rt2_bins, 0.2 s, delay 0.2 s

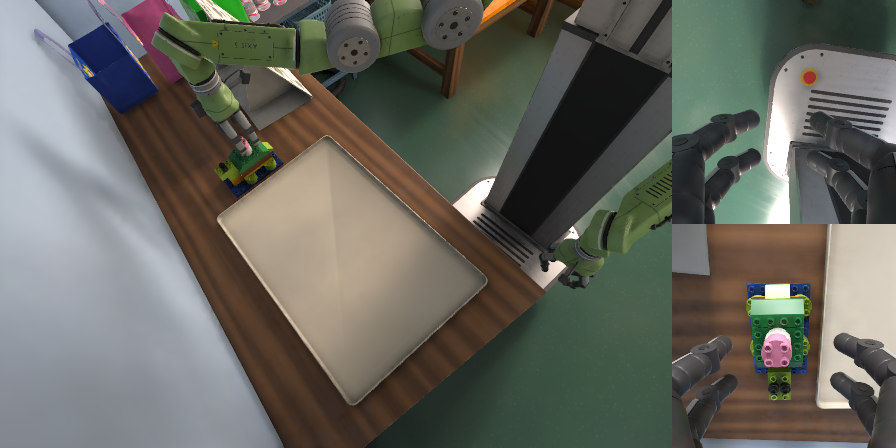R 553 -518 901, 1 -1 -100, 0 100 -1, 81, tips 19 -49 147, 18 48 147, -18 49 146, -18 -49 147. L 125 192 559, 0 0 -100, 11 -99 0, 40, tips 18 28 146, 18 -28 146, -18 -28 146, -18 28 146. Base. Camera 640 134 1516, -16 -43 -89, -76 62 -17

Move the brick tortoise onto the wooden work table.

0 115 137 133 128 128 128 90 128 128 128 128 128 128 128 128 128 128 128 128 128 128 128 128 128 128 174 128 128 128 128 128 128 128 128 128 128 128 128 128 128 128
